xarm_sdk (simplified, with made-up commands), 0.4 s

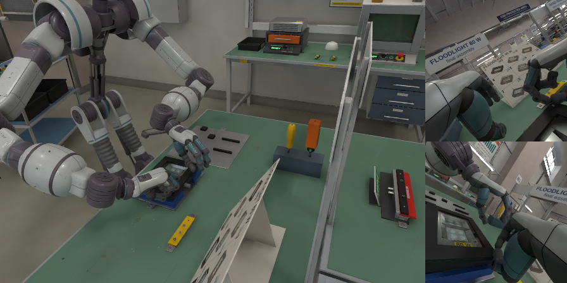R 664 -376 859, 26 46 -85, 47 71 52, 0, tips 25 51 132, 27 72 136, 9 56 81. L 694 -255 911, 55 -15 -82, -80 21 -57, 52, tips 21 -22 153, 33 -94 155, 9 -94 154. Base. Camera 1210 -995 1550, -44 73 -51, 87 50 -3
right.set_servo_cartesian([663.7, -375.5, 858.5, 148.4, -1.9, 147.8])
right.set_gripper_position(0)
right.move_thumb(24.7, 50.9, 132.0)
right.move_index(27.3, 71.5, 135.7)
right.move_middle(8.5, 55.5, 80.6)
left.set_servo_cartesian([693.8, -255.1, 911.3, -145.4, -0.1, -105.0])
left.set_gripper_position(373)
left.move_thumb(21.4, -21.6, 153.1)
left.move_index(33.3, -94.1, 154.5)
left.move_middle(8.8, -94.4, 154.2)
base.move(0.0, 0.0, 0.0)

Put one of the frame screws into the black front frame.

right.set_servo_cartesian([664.1, -375.4, 858.1, 150.9, -1.5, 147.7])
right.move_thumb(25.2, 52.9, 130.8)
right.move_index(27.8, 68.7, 134.1)
right.move_middle(8.5, 55.6, 80.6)
left.set_servo_cartesian([694.1, -255.0, 911.5, -145.4, -0.1, -105.0])
left.set_gripper_position(375)
left.move_thumb(21.4, -21.3, 153.1)
left.move_index(33.2, -94.2, 154.5)
left.move_middle(8.7, -94.5, 154.1)
base.move(-0.1, 0.0, 0.0)
